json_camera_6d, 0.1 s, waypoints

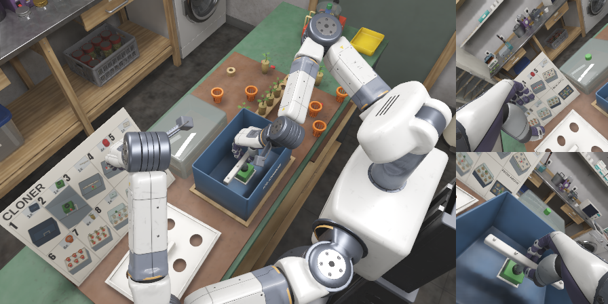R 52 17 1088, -3 55 83, -82 -49 29, 13, tips 15 32 124, 24 60 125, 6 60 125, -10 42 56, -22 42 51. L -203 41 807, 0 57 82, 71 58 -40, 59, tips 15 -10 124, 21 -85 126, 4 -84 125, -12 -85 122, -27 -87 109. Base. Camera 1022, -1 -57 -82
{"right": {"position": [0.052, 0.017, 1.088], "rotation": [-0.567, 0.678, -0.468, -0.823, -0.487, 0.291], "gripper": 0.013, "thumb": [0.015, 0.032, 0.124], "index": [0.024, 0.060, 0.125], "middle": [0.006, 0.060, 0.125], "ring": [-0.010, 0.042, 0.056], "little": [-0.022, 0.042, 0.051]}, "left": {"position": [-0.203, 0.041, 0.807], "rotation": [0.706, -0.584, 0.401, 0.708, 0.579, -0.405], "gripper": 0.059, "thumb": [0.015, -0.010, 0.124], "index": [0.021, -0.085, 0.126], "middle": [0.004, -0.084, 0.125], "ring": [-0.012, -0.085, 0.122], "little": [-0.027, -0.087, 0.109]}, "base": [0.000, 0.000, 0.000]}

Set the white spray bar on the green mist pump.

{"right": {"position": [0.052, 0.019, 1.093], "rotation": [-0.566, 0.679, -0.468, -0.824, -0.486, 0.291], "gripper": 0.001, "thumb": [0.016, 0.047, 0.120], "index": [0.022, 0.053, 0.123], "middle": [0.006, 0.053, 0.122], "ring": [-0.009, 0.041, 0.057], "little": [-0.021, 0.040, 0.052]}, "left": {"position": [-0.203, 0.040, 0.807], "rotation": [0.704, -0.588, 0.398, 0.710, 0.575, -0.406], "gripper": 0.059, "thumb": [0.015, -0.009, 0.124], "index": [0.021, -0.085, 0.126], "middle": [0.004, -0.084, 0.125], "ring": [-0.012, -0.085, 0.122], "little": [-0.028, -0.087, 0.109]}, "base": [0.000, 0.000, 0.000]}
